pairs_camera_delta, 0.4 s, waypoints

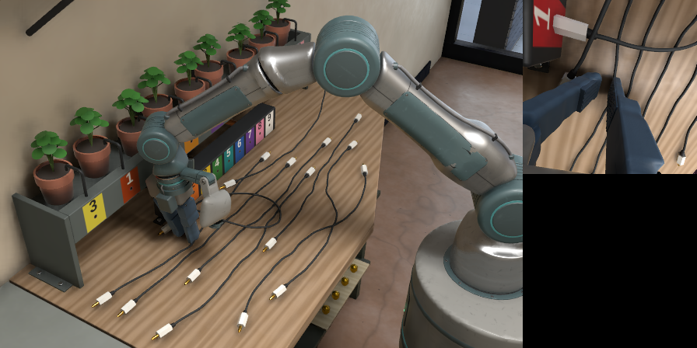R -148 125 1315, 16 78 61, 84 22 -49, 14. Base. Camera 886, 1 -81 -58

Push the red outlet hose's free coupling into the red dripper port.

position x=+1 y=+1 z=+0 rotation rx=-0.6 ry=+0.5 rz=-0.2
